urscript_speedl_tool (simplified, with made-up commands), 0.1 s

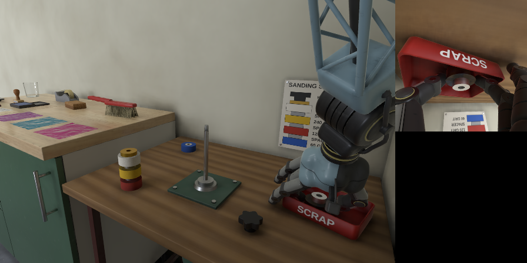R 281 303 481, 16 86 49, -90 -7 43, 51, tips 0 -40 176, 30 95 176, 0 35 178, -30 95 176. Base. Camera 335, 0 28 96, 100 0 0

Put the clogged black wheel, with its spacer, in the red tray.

speedl(in_tool([0.006, 0.007, 0.003, 0.00, 0.00, 0.00]), a=5)
rq_move(174)
set_thumb([0.000, -0.139, 0.025])
set_index([0.000, 0.000, 0.000])
set_middle([0.000, 0.220, 0.055])
set_ring([0.000, 0.000, 0.000])
set_base([0.000, 0.000, 0.00])
